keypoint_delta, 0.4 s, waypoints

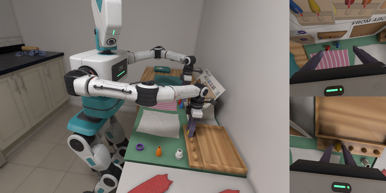R 280 541 659, 0 100 0, -12 0 -99, 42. L 307 473 986, 0 100 0, -12 0 -99, 128. Base. Camera 577, 2 45 89, 100 -5 0

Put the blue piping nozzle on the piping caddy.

R500483499501500501500501501 L500500501 B500500500
